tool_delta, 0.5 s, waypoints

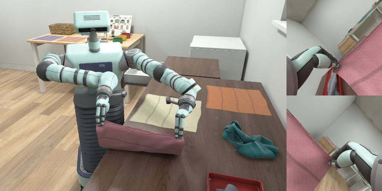R -156 473 751, -5 85 -52, -7 -52 -85, 0, tips 12 32 105, 15 41 105, 3 40 105. L 121 473 673, -14 85 -50, 23 52 82, 0, tips 14 -39 105, 16 -46 106, 4 -37 105. Base. Camera 1437, 0 43 90, 100 0 0

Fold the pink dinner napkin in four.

R499502501500500500500t503518493i501490496m501496497 L499498501500499500500t501483493i500514495m500504498 B500500500
